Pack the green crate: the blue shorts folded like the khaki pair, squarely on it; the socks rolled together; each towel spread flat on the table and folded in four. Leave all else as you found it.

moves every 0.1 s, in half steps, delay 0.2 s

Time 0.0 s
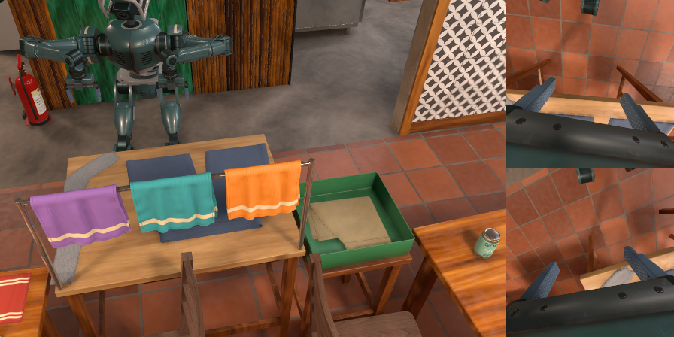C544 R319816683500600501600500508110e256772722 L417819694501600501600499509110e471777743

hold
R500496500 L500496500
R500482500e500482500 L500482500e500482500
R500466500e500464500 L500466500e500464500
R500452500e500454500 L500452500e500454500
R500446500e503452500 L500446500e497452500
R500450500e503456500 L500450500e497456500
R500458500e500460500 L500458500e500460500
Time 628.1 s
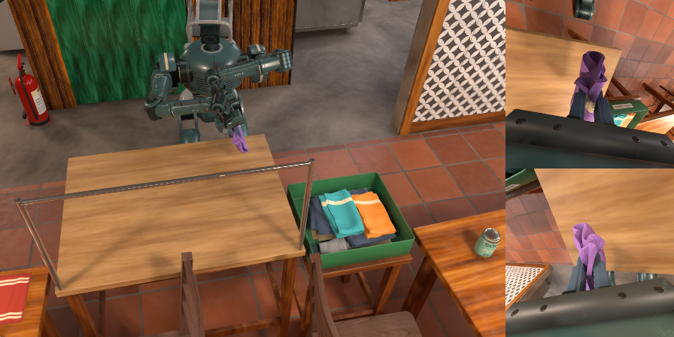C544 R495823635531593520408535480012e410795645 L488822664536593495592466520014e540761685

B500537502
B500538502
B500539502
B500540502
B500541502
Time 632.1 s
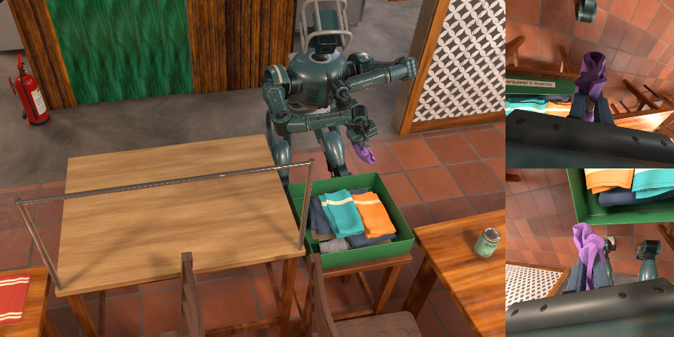C544 R630823614529593523410534472012e544795617 L620822643536593498590466529014e670761669

B545520507
B536516506
B527511505
B517507503
hold
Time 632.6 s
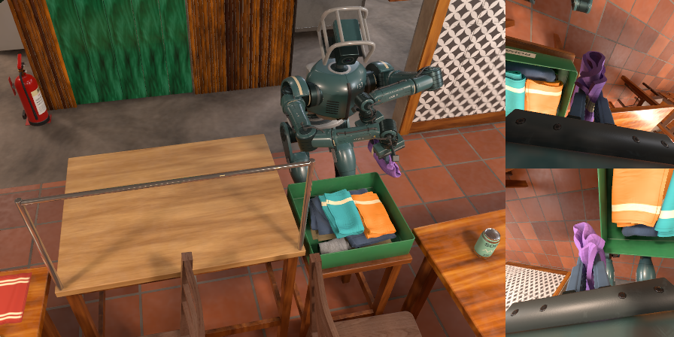C544 R649823597528593523411534469012e563795598 L638822626536593499589466531014e688761653

hold
hold
hold
hold
hold
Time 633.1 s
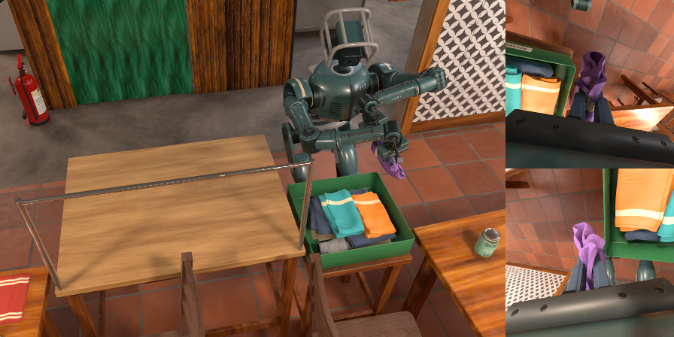C544 R650823596528593523411534469012e564795596 L639822625536593499589466531014e689761652

hold
R500500497 L500500497
R499502484500500500500 L500502483498500501500
R496504463 L500504466497502502500
R494510443502502499500 L501510446496504505500
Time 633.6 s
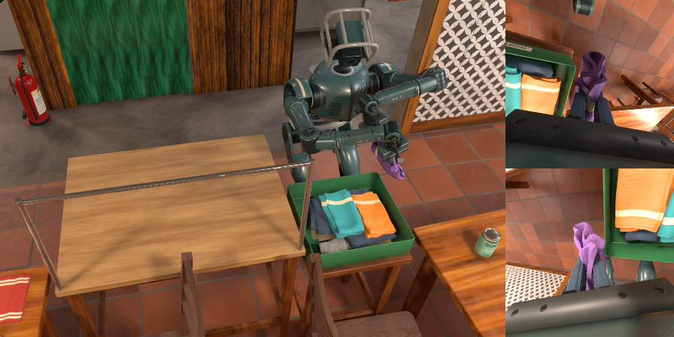C544 R650823595528593523411534469012e565795596 L639822624536593499589466531014e689761652

R494516429502504499500 L504518432495506506500
R493522424500504497500 L503524427493506507500
R493526427499504498500 L502528430492506506500
R492534432499506498500 L500534434492508506500
R491542435500508500500 L498542438495508506500e493528483
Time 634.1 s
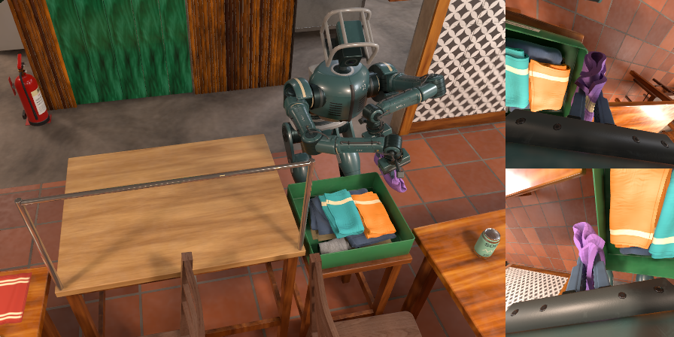C544 R649828578530592524411536473012e567797597 L640827607531595493592472528014e688767648

R491552438500508500500 L498552441496508508500e493532483
R493556444498506501500 L498558445496508508500e495536482
R494552456497506500500 L497554458496508505500
R495540469 L498540472496506505500
R496522483500504500500 L498522487
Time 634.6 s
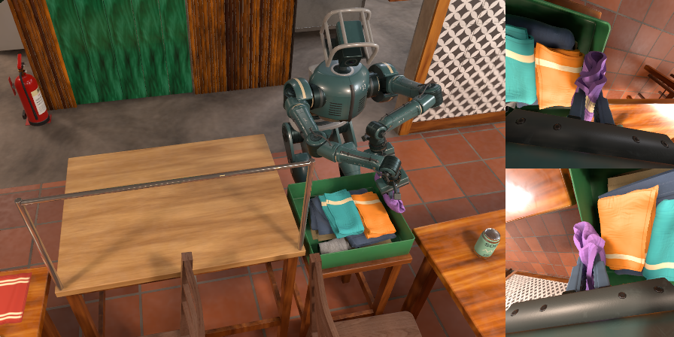C544 R647841563531593522409536478012e572802598 L640840593525596487595478523013e686775643

hold
hold
hold
L500500500
hold
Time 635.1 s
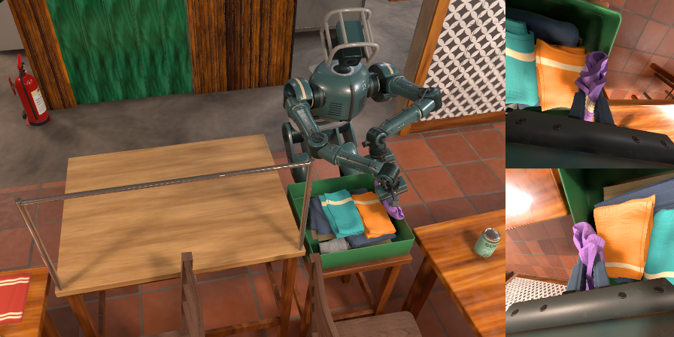C544 R646843561531593521409536479012e573803598 L640842591524596486595479522013e686777642

hold
hold
R496504498 L494504499
R493510497 L490508500500502500500
R489516495 L487516499
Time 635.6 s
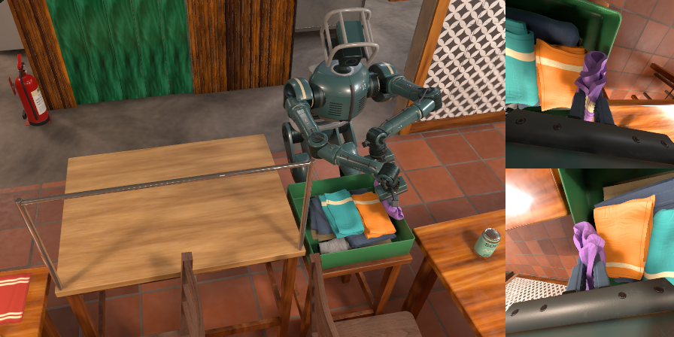C544 R646844561531593521409536479012e572803598 L640843591524596486595479522013e686777642

R488520496502502499500 L487522499
R491526497 L489528498
R493530497 L492528499
R492524499499500498500 L492524499
R486518498500500497500e482508495 L486518498
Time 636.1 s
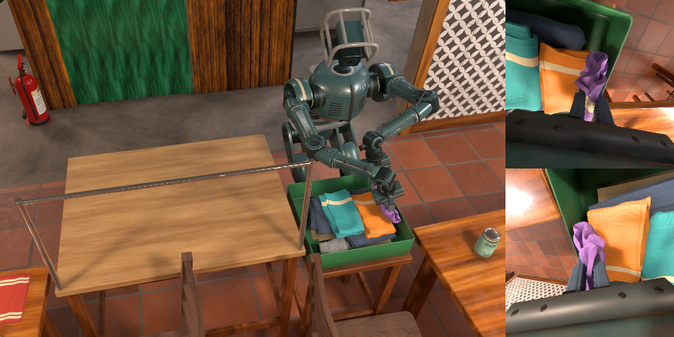C544 R643849560532592522409536480012e570806597 L637848590524596486595479522013e684781640

R479512495502500496500e473502497 L476512497500502497500
R475512493501500494500e469506495 L472510495
R474510494 L472512495
R475512496501500494500 L475512496502500499500
R478514496 L475514496
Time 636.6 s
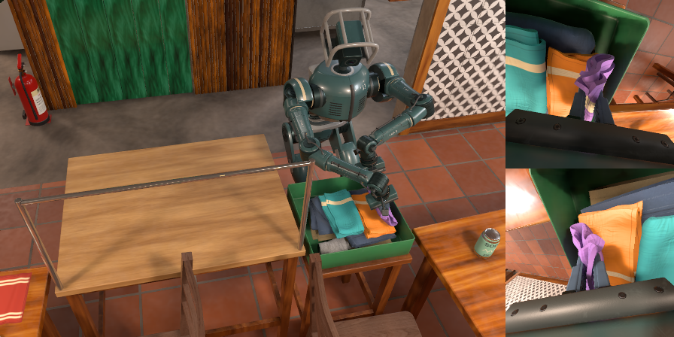C544 R638853559534591522410539480012e563809596 L632852589526596486595478521013e678783638

R477518494502502496500 L475516496499500498500
R479518495502502496500 L478518496499500498500
R481518494501500494500 L479518498e471506493
R482520495 L481520497500500497500
R482520495500500497500 L482520498500502497500
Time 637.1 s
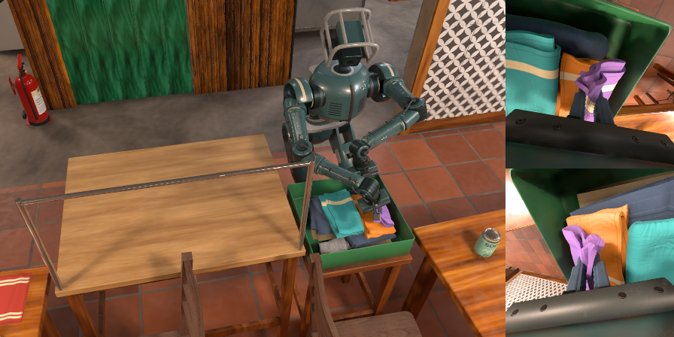C544 R633858558538590523412542481012e557812596 L626857588527595487595476521013e671786636

R488516496 L484518499
R491514497500500497500 L490512500
L494506499500500500500
hold
hold
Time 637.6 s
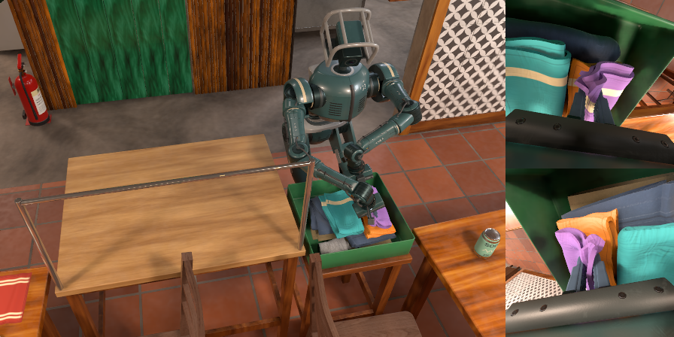C544 R629862557539589524412544480012e554815596 L622861587528595487594475521013e666789635

hold
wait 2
R499500498498502504505 L498500501501500502504
R496500498497500509514 L496500501501500504513
R492500499496500515500 L493500500499500508500
R489500498495500521520 L491500497496500512519
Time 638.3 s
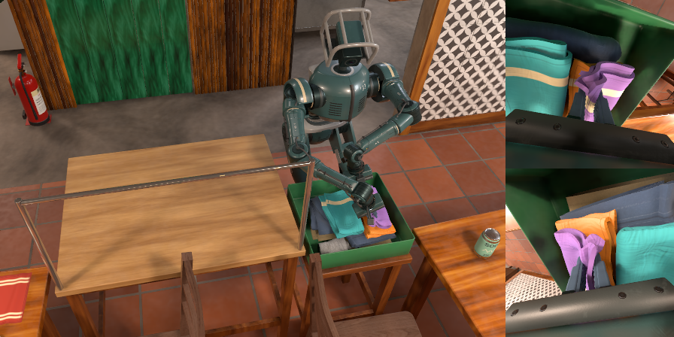C544 R629862557536590522411541480024e554814596 L622861587527595487595476521025e667789635

R485500496494500523500 L485500496496500515500
R482500495494500523527 L482500495497500517527
R478500496496500522500 L479498495497500517500
R477498494495500521527 L477496494495500518527
R478498496497500517500 L478496496496500515500
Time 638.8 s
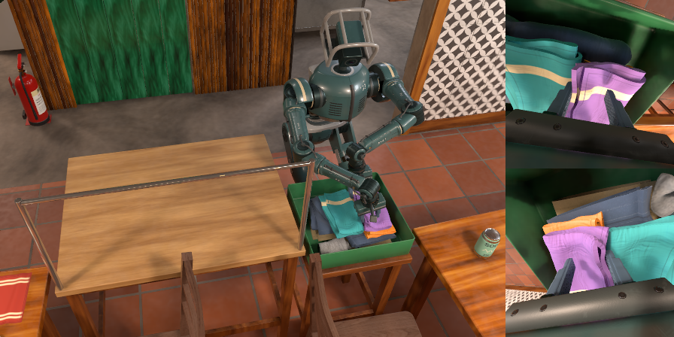C544 R625862556518597518405522479061e559810596 L618860586515598484597489522061e671790635

R479498498496500512518 L481498497498500511518
R482498495499500508500 L482498495499500508500
R485500496499500506500 L486498498499500506500
L492498499
hold
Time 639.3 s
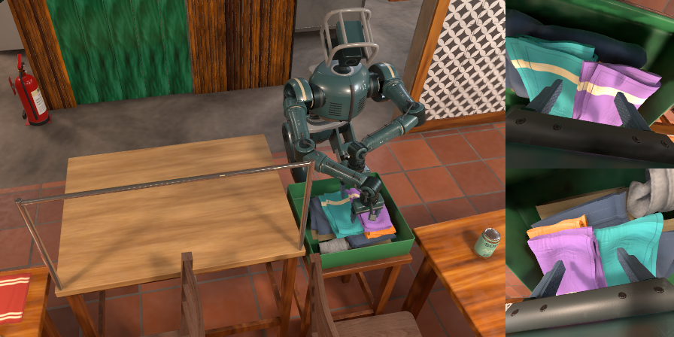C544 R620861555508598516403511478088e559808596 L613860585505598482598499522088e672791635

hold
hold
R500482500 L503484500
R498464501501500502500 L503464500
R496440501 L502440503501500502500e507464507
R493428500 L503428505e506458508
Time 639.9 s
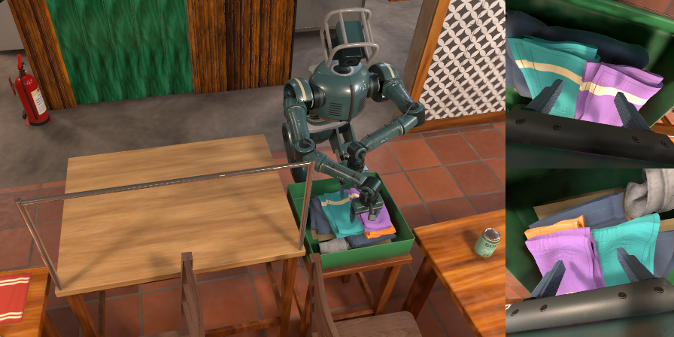C544 R620859555508598516403511478088e559807596 L613857585505598481598499522088e672790635

R488420501498502501500 L502420510503500500500e505456511
R483422504496504501500e482460498 L501422519506502498500
R479424508e470458502 L499422527505504497500
R474428508497504500500 L498426536505504497500
R477442509497504500500 L497440534506502498500
